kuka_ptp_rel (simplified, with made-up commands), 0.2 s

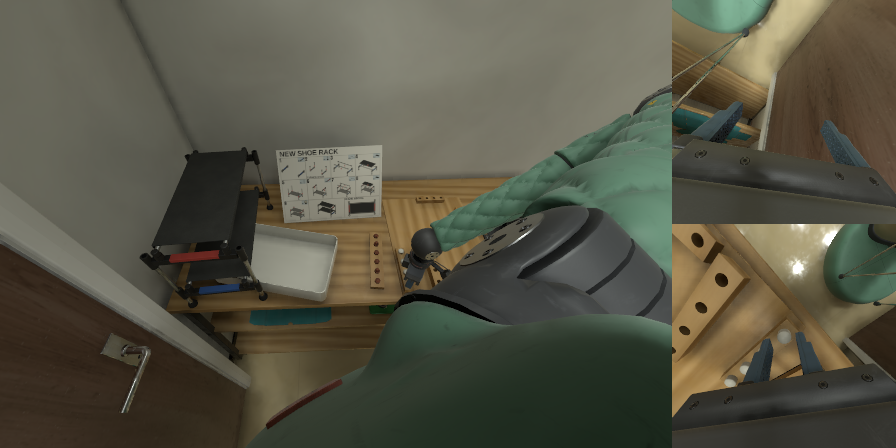R joints 22 92 -82 129 43 -46 33, 287 -510 859, 0 0 -100, -41 91 0, 33. L joints -56 34 -15 121 -18 -34 38, 155 298 697, 49 -6 -87, 21 98 5, 110. Torso joints 900. Base. Head -38 50. Camera 111 -51 1655, 51 -40 -76, -62 -79 0

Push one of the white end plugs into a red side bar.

R: PTP_REL {A1 -0.50, A2 -1.29, A3 -0.24, A4 -1.16, A5 -1.26, A6 -0.04, A7 0.80}
